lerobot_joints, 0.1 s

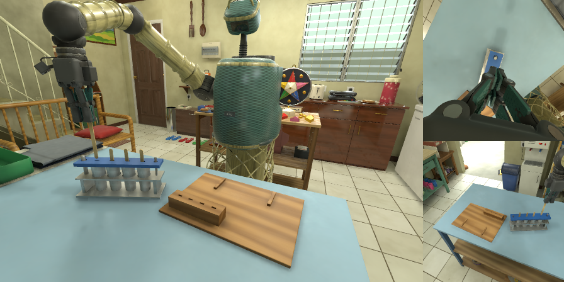R joints 132 21 40 78 -43 -74 95, 865 -161 240, 0 1 -100, -89 -46 0, 1. Torso joints 517. Camera 1193 415 363, -84 -44 -32, -47 88 1
{"j1.pos": 132.2, "j2.pos": 21.5, "j3.pos": 40.1, "j4.pos": 78.1, "j5.pos": -43.3, "j6.pos": -74.0, "j7.pos": 94.6, "grip.pos": 1, "t1.pos": 517.4}

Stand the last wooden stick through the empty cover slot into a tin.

{"j1.pos": 132.0, "j2.pos": 21.6, "j3.pos": 40.2, "j4.pos": 78.3, "j5.pos": -43.5, "j6.pos": -73.7, "j7.pos": 94.8, "grip.pos": 0, "t1.pos": 517.0}
